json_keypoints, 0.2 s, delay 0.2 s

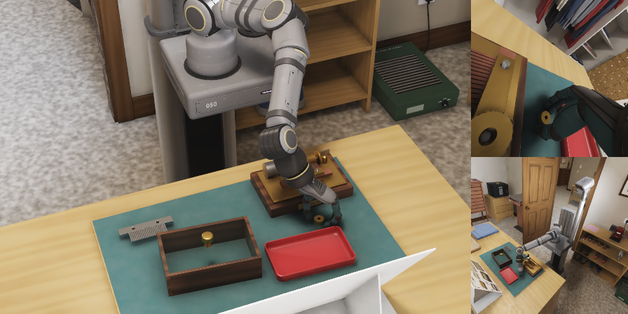R 607 60 24, -3 -8 -100, 62 78 -8, 32, tips 12 18 105, 20 65 106, 5 60 105. Base. Camera 1693 -472 1221, -73 23 -65, 33 94 -3
{"arm": {"points": [610.9, 69.0, 143.7, 591.1, 39.5, 26.3, 623.2, 79.6, 22.1], "thumb": [12.3, 18.2, 104.6], "index": [19.9, 64.7, 105.9], "middle": [5.4, 60.1, 105.2]}, "base": [0.0, 0.0, 0.000]}

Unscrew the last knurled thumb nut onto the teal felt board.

{"arm": {"points": [603.6, 66.8, 222.3, 576.3, 40.9, 105.7, 613.5, 73.2, 100.3], "thumb": [12.5, 18.1, 104.6], "index": [20.0, 60.4, 105.0], "middle": [5.3, 60.4, 105.2]}}
